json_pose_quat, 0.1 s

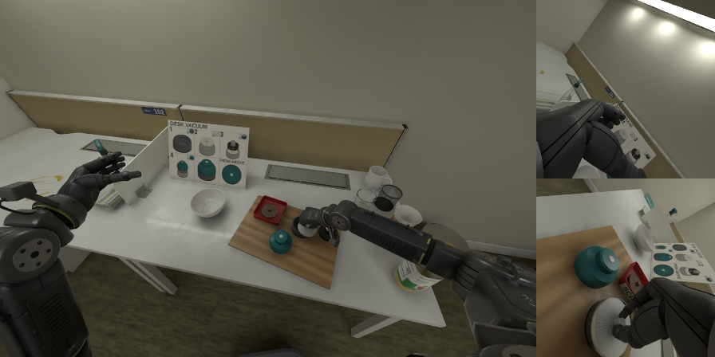R 518 -204 79, 25 -15 -96, 48 87 -1, 3, tips 13 28 104, 13 50 105, 6 37 55, -8 35 50, -18 34 45. L 477 253 458, 67 -73 -11, -73 -68 4, 81, tips 13 10 103, 18 -89 104, 3 -89 105, -11 -90 102, -24 -88 86. Base. Camera 135 -9 718, 71 -8 -69, -11 -99 0
{"right": {"position": [0.518, -0.204, 0.079], "rotation": [0.141, 0.247, 0.958, -0.040], "gripper": 0.003, "thumb": [0.013, 0.028, 0.104], "index": [0.013, 0.050, 0.105], "middle": [0.006, 0.037, 0.055], "ring": [-0.008, 0.035, 0.050], "little": [-0.018, 0.034, 0.045]}, "left": {"position": [0.477, 0.253, 0.458], "rotation": [0.282, 0.689, -0.286, 0.604], "gripper": 0.081, "thumb": [0.013, 0.010, 0.103], "index": [0.018, -0.089, 0.104], "middle": [0.003, -0.089, 0.105], "ring": [-0.011, -0.090, 0.102], "little": [-0.024, -0.088, 0.086]}, "base": [0.000, 0.000, 0.000]}

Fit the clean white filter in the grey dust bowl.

{"right": {"position": [0.539, -0.203, 0.078], "rotation": [0.145, 0.244, 0.958, -0.040], "gripper": 0.000, "thumb": [0.014, 0.037, 0.102], "index": [0.015, 0.040, 0.102], "middle": [0.006, 0.038, 0.054], "ring": [-0.008, 0.036, 0.048], "little": [-0.018, 0.034, 0.044]}, "left": {"position": [0.477, 0.253, 0.459], "rotation": [0.282, 0.688, -0.287, 0.604]}}
